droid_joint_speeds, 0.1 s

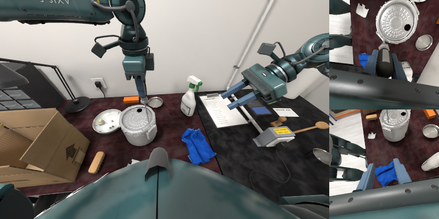R joints 80 81 -69 117 -50 74 -56, 369 -227 329, -1 71 -71, 100 1 0, 42. L joints 122 24 -104 101 -62 85 161, 410 58 349, 1 1 -100, 100 -2 1, 28. Torso joints 399. Base. Head -2 47. Camera 109 -4 576, 68 -3 -74, -4 -100 0

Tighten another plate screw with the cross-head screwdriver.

[0.00, 0.01, 0.00, 0.00, 0.00, 0.00, 0.00, 0.62, -0.08, -0.36, 0.00, -0.56, -0.01, 0.06, -0.09, 0.99, 0.000, 0.000, 0.000, 0.00, 0.00, 0.00]
